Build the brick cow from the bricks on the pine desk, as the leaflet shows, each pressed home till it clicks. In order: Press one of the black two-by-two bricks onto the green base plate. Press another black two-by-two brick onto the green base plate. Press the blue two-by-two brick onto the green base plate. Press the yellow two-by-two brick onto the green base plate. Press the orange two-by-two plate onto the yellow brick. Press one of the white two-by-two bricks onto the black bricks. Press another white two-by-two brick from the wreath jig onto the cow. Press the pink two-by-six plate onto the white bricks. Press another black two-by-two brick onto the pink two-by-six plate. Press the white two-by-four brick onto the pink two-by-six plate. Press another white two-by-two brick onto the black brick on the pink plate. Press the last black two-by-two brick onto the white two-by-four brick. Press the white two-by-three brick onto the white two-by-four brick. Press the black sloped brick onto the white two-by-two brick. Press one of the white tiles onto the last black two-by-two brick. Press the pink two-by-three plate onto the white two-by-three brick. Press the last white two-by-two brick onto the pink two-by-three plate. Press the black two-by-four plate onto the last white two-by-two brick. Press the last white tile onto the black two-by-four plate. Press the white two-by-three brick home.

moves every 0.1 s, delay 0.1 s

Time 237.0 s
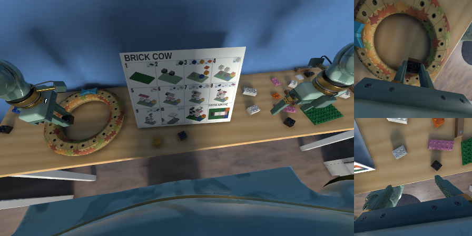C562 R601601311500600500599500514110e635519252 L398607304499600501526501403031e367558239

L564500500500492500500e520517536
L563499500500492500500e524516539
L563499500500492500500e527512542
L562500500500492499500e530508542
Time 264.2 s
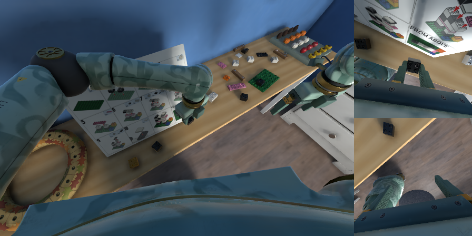C562 R601601311500600500599500514110e638519254 L511616310499600500576500565030e444546302

B522450500
B523445500
B525442500
B526439499
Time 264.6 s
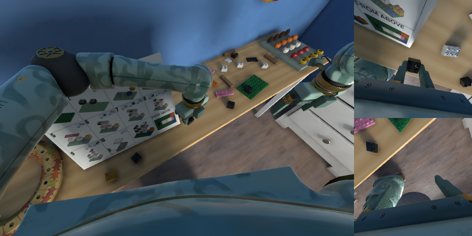C562 R601601311500600500599500514110e639519254 L511616310499600500576500565030e445546302

B527437499
B528436500
B528436500
B528436500
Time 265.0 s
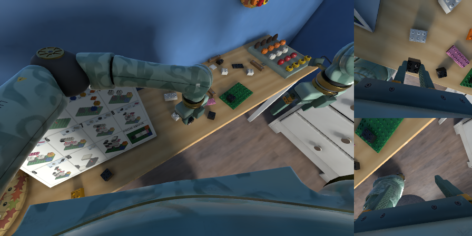C562 R601601311500600500599500514110e635519253 L510616310499600500576501565030e441546300

B527437500
B526439500
B526441500
B525444500
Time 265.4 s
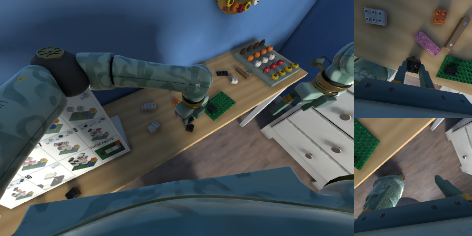C562 R601601311500600500599500514110e638519254 L510616310499600500576501565030e444546302

B523448500
B520452500
B518457500
B516462500
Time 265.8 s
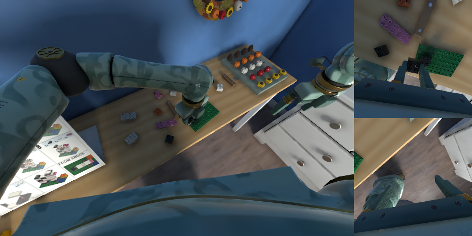C562 R601601311500600500599500514110e637519254 L510616310499600500576501565030e443546301

B514468499
B512474499
B509481500
B505488500
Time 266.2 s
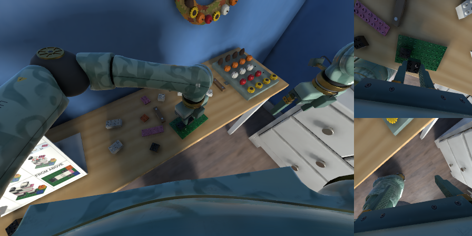C562 R601601311500600500599500514110e636519253 L510616310499600500576501565030e442546300

B502495500
L499499498
hold
hold
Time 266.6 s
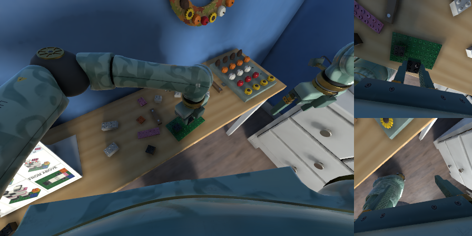C562 R601601311500600500599500514110e635519253 L510616310499600500576501565030e441546300

hold
hold
hold
L500500505
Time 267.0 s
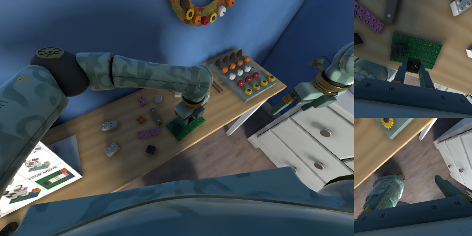C562 R601601311500600500599500514110e635519252 L510616310499600500576501565030e441546300

L500501511
L499502514
L499504514
L500506509
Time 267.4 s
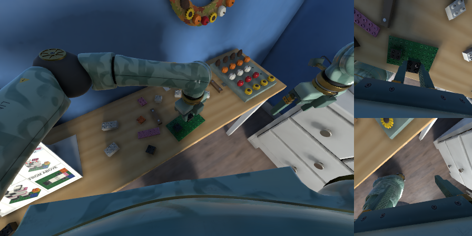C562 R601601311500600500599500514110e635519252 L510618316499600500576501565030e442547300

L501508504
L501507501
L500504500
L500502500
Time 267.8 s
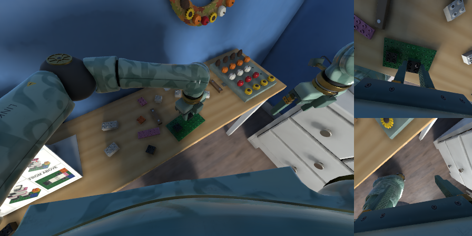C562 R601601311500600500599500514110e635519252 L510620317499600500576501565030e443549299

hold
hold
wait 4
L501505498500501500500
L502511497
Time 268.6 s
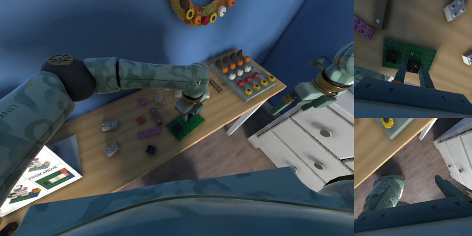C562 R601601311500600500599500514110e635519252 L511621317499600500576501564030e444550299

L502513498
L501512500
L500509499
L500505500
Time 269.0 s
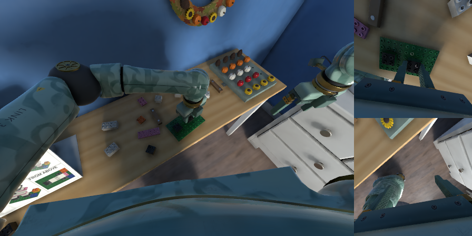C562 R601601311500600500599500514110e635519252 L511627316499600500577501564030e445553298

L500503500
L500502500
hold
L499501499
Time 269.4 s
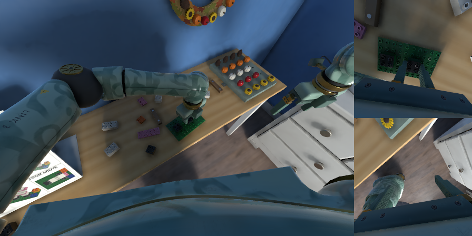C562 R601601311500600500599500514110e635519252 L511628316499600500577501564030e445554298

hold
hold
hold
L500504500
L500508500
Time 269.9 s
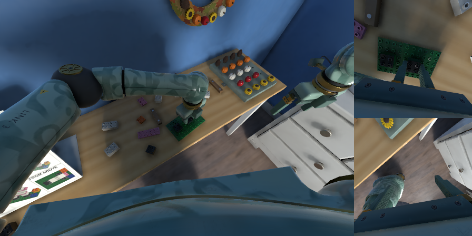C562 R601601311500600500599500514110e635519252 L511628316499600500577501564030e445554298

L500510500
L499510500
L499511500
L499510500
L499506500
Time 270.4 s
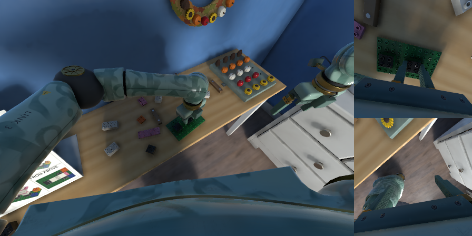C562 R601601311500600500599500514110e635519253 L511629317499600501577501564030e445555299

L499503500
L500502500
hold
hold
hold
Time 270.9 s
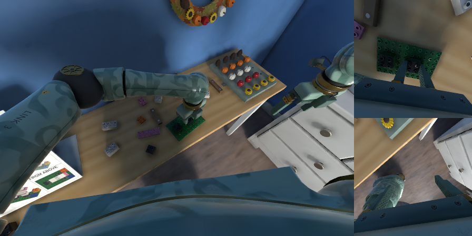C562 R601601311500600500599500514110e635519253 L511629316499600500577501564030e445555298

L499502499500500500511
hold
hold
L500499500
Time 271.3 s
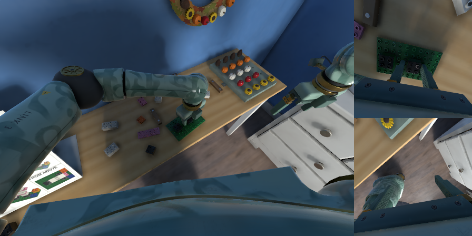C562 R601601311500600500599500514110e635519252 L511629316499600500577501564041e445555298

L500496500
L500490500
L497481499500501500505
L491472497500502500500
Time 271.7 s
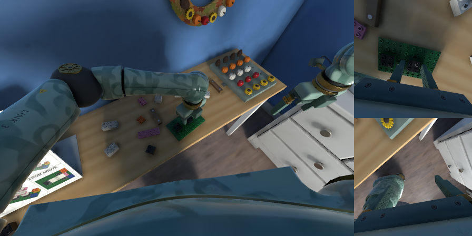C562 R601601311500600500599500514110e635519252 L511625316499600500577501563047e444552299

L481465494500503500500
L468461492500505500500
L458461490499507500500
L453463488499508500500
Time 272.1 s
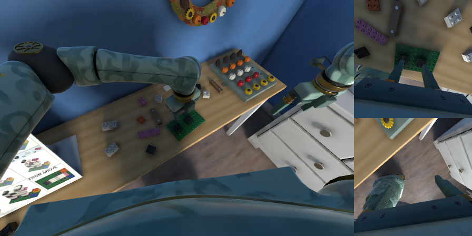C562 R601601311500600500599500514110e635519252 L498609313500600501582500558046e429541300

L450465487499508500500e449478490
L449466487499509501500e449480485
L448467487499510501500
L448467487499510501500
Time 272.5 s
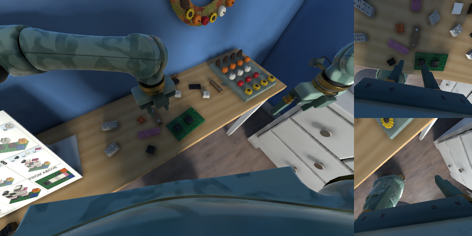C562 R601601311500600500599500514110e635519252 L477594308500600501589500546046e407532294

L448467487499510501500
L448467487499510501500
L448467487499510500500e456486462
L448467487499510500500e460489459
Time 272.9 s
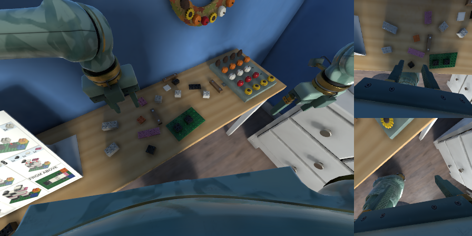C562 R601601311500600500599500514110e635519252 L458582303500600501594500534046e391525284

L449468487499510501500e463491457
L449467487500509501500
L449467487500509501500
L451468488499508501500
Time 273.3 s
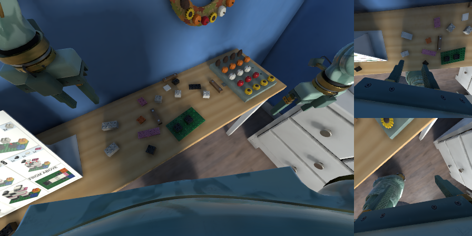C562 R601601311500600500599500514110e635519252 L433566297500600501598499519046e372520259

L456472489499506500500
L464477491499505500500
L473483493
L483489496499502501500
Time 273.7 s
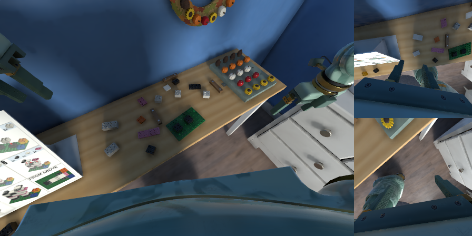C562 R601601311500600500599500514110e635519253 L418556293501600500599499512046e366520245

L491495498
L496498499
hold
hold
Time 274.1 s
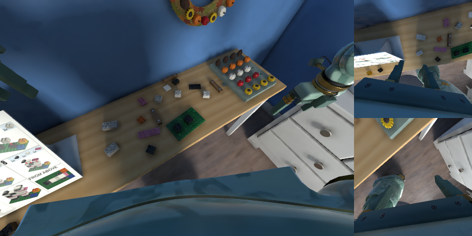C562 R601601311500600500599500514110e635519252 L415555292500600500599500511046e366519244

hold
B500501500
B499504501
B497509502
B496514503
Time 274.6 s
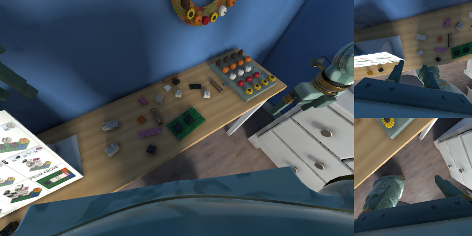C562 R601601311500600500599500514110e635519252 L415554292500600499599500511046e365519244

B495518503
B494522504
B493527505
B492531507
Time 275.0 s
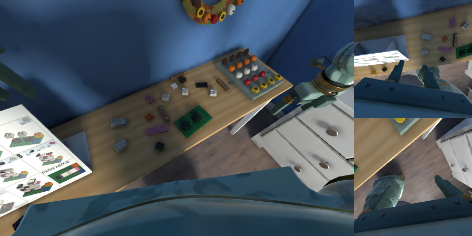C562 R601601311500600500599500514110e635519252 L415554292500600500599500511046e365519244

B490534507
B489538508
B488542508
B488545509
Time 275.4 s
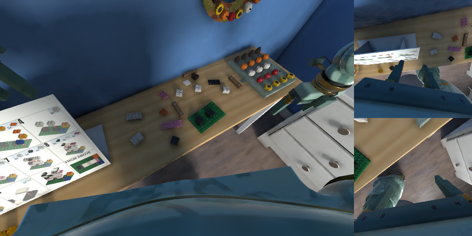C562 R601601311500600500599500514110e637519253 L415554292500600500599500511046e368519245

B487547510
B486549510
B485551510
B485553511
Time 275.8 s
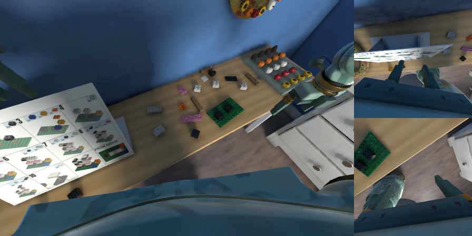C562 R601601311500600500599500514110e638519253 L415555292500600500599500511046e368519245

B485554511
B484555511
B484556511
B484556512
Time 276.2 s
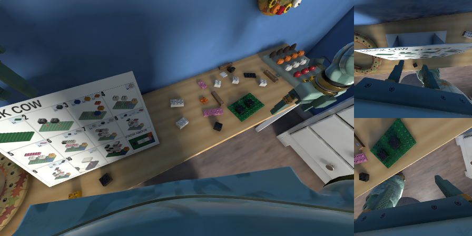C562 R601601311500600500599500514110e638519253 L415555292500600500599500511046e369519246

B484555512
B485555511
B485554511
B485552511
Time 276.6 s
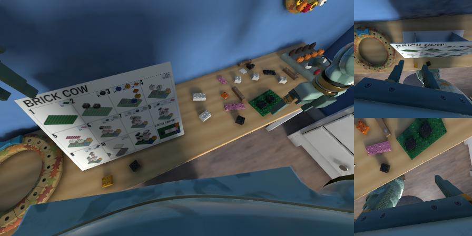C562 R601601311500600500599500514110e635519252 L415555292500600500599500511046e366519244

B486550510
B487548509
B487545509
B488542509
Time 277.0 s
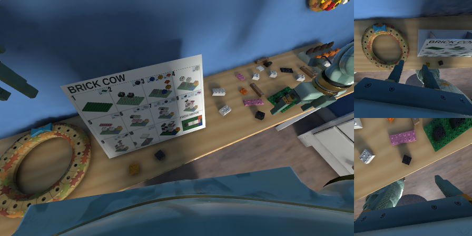C562 R601601311500600500599500514110e636519252 L415555292500600500599500511046e366519244

B489539508
B490536507
B491532507
B492528506
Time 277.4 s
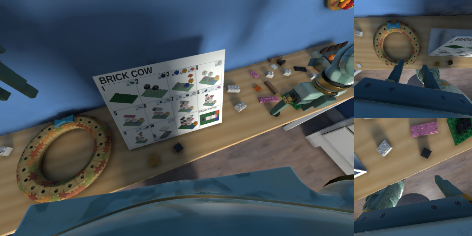C562 R601601311500600500599500514110e636519252 L415555292500600500599500511046e366519244

B493524505
B495519504
B496515503
B497510502
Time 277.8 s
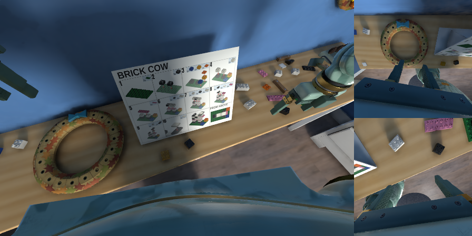C562 R601601311500600500599500514110e636519253 L415555292500600500599500511046e366519244

B498506501
hold
hold
hold
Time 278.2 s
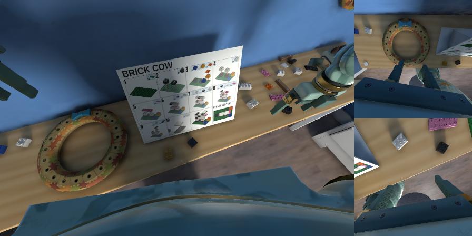C562 R601601311500600500599500514110e635519252 L415555292500600500599500511046e366519244

hold
hold
L495503499
L488507498
L476514497
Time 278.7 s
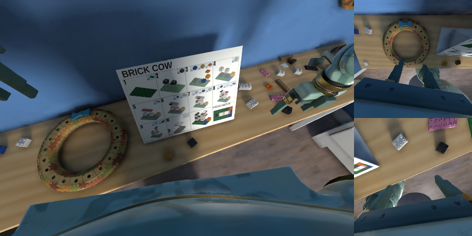C562 R601601311500600500599500514110e635519252 L414555292500600500599500511046e365520243

L466520496
L456526496
L450529495
L447531495501500500500
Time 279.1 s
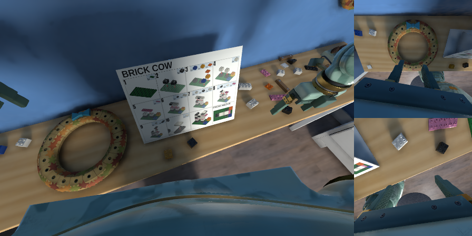C562 R601601311500600500599500514110e635519252 L398565290501600499599499511046e362529229

L447531495
L447531495
L447531495
L447531495
